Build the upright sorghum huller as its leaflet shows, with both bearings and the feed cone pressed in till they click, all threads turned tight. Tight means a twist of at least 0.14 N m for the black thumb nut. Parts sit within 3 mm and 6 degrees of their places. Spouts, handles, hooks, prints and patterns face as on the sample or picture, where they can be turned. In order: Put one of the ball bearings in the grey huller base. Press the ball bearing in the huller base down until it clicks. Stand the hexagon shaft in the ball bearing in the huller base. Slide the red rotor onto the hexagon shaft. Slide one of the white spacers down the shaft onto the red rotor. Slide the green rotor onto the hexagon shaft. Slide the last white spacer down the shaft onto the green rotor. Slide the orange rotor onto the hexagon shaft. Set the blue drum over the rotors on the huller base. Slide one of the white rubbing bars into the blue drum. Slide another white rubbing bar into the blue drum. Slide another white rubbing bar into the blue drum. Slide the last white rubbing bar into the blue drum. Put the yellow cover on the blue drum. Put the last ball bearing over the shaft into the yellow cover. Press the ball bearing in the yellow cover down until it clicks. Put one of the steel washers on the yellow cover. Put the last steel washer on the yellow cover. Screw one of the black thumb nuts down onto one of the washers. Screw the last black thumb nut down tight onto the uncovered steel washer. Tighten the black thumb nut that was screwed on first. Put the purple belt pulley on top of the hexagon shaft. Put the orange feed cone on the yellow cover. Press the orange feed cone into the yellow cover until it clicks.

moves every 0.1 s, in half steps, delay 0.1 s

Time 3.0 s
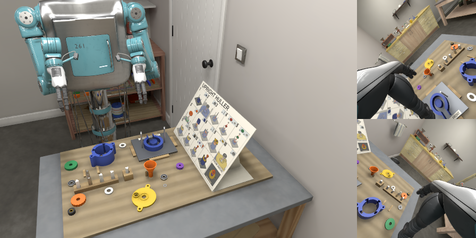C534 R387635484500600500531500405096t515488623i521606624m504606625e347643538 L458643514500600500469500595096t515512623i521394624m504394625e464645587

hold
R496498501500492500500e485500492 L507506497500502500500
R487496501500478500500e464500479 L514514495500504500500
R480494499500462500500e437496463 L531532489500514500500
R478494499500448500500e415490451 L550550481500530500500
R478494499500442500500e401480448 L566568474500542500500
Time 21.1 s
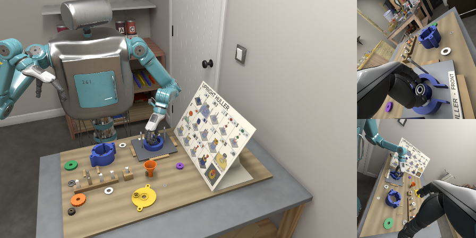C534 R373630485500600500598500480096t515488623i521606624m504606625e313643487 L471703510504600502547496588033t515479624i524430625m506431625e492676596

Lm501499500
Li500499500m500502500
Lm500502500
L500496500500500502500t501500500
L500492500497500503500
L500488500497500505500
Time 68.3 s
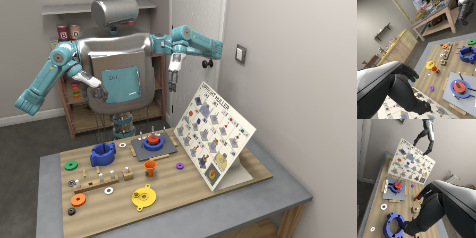C534 R413645501501600503596500473040t516507621i515581614m506544574e339647500 L497631516500600499513501599068t515495624i523412626m507412625e547615586

R538604521509538496500t499504491i500498497
R538604521507540496500t500501497i500501500
R538604521507540496500t500503500i501496499m500500499
R538602521508538494500t501502498i500499499m501500500
R536602521506538493500t500504499i500497499m500500499
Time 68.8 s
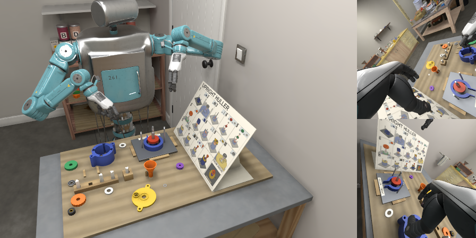C534 R423672507506599510581501442030t515516609i516577608m506544574e338661510 L497631516500600500513500599068t515495624i523412626m507412625e547615586

R537602519506538493500t501500498i500501500m500500501e516570572
R537604519506538493500t500500499e520570583
R533600518504534493500
R525590516503528495500
R518572510501520496500
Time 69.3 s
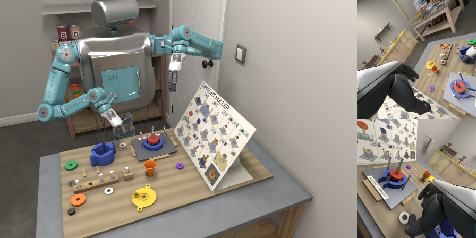C534 R432699512516598512559500419028t516517607i516577608m506544575e342678529 L497631516500600499513501599068t515495624i523412626m507412625e547615586

R511550505m500500499
R506530501
R500516500500500500500
R498508500
hold
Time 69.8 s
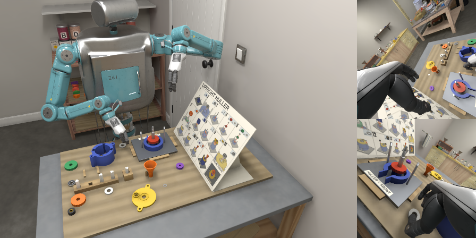C534 R435709513518598511554500416028t516517607i516577608m506544574e342682536 L497631516500600499513501599068t515495624i523412626m507412625e547615586

hold
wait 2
R499508498
R493516496
R489526495
R489532495
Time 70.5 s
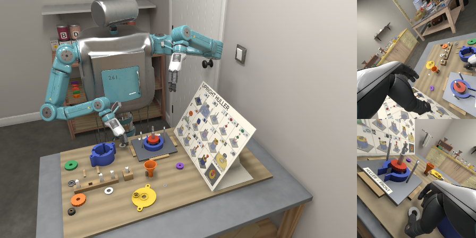C534 R434711512518598511554500416028t516517607i516577608m506544574e341682537 L497631516500600499513500599068t515495624i523412626m507412625e547615586

R493530496
R495522497
R498516500
R500510500
R500506500
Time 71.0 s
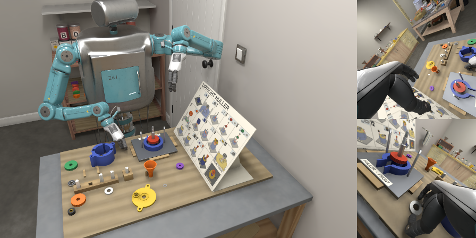C534 R432717512518598511554500416028t516517607i516577608m506544574e338681538 L497631516500600499513500599068t515495624i523412626m507412625e547615586

R500502500
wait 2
Rt501506500i501495500
hold
Ri501495500
Ri500495500
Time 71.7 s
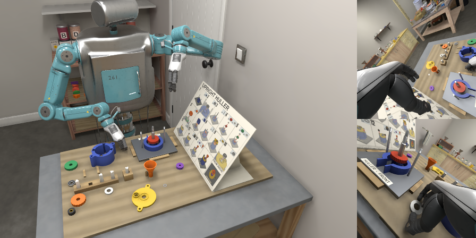C534 R432718512518598511554500416022t517522607i517573608m506544574e338681539 L497631516500600499513500599068t515495624i523412626m507412625e547615586

Ri500495500
Ri500495500
Rt499498499i500499499
R500502500t499501499i500498499m500500498
Rt500502499m500500497
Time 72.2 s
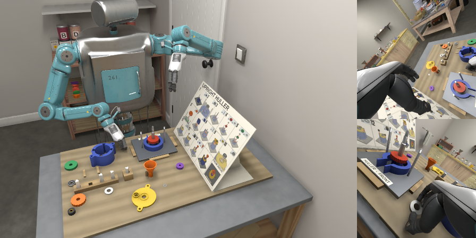C534 R432718511518598511554500416020t516521606i517569608m506544574e338681539 L497631516500600499513501599068t515495624i523412626m507412625e547615586

Rt501505499i501496499m500500497
Ri501495499m500500497
R500502500m500500497
Rm500500497
Rm500500497
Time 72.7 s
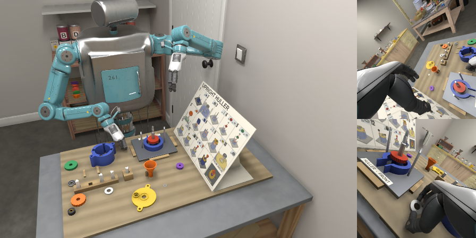C534 R432718512518598511554500416018t517523606i517568608m506544569e338681539 L497631516500600499513501599068t515495624i523412626m507412625e547615586

Rm500500497
hold
Rm500500497
hold
hold
R500492500m500501498
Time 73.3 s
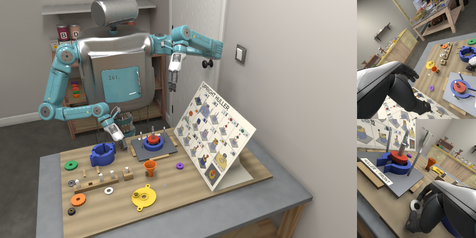C534 R432718512518598511554500416018t517524606i517569608m506544564e338681539 L497631516500600499513501599068t515495624i523412626m507412625e547615586

R502476500
R506452499
R512432501
R525420500
R537418498
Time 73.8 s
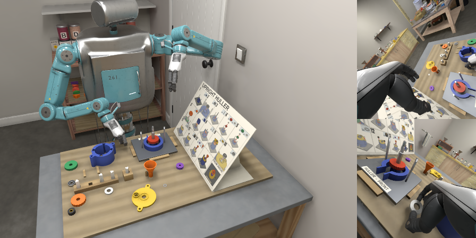C534 R433709512518598511554500416018t517524607i517568608m506545562e341681536 L497631516500600499513500599068t515495624i523412626m507412625e547615586

R551422500
R562428500
R570436500
R576442501e599474455
R582450501e589454437
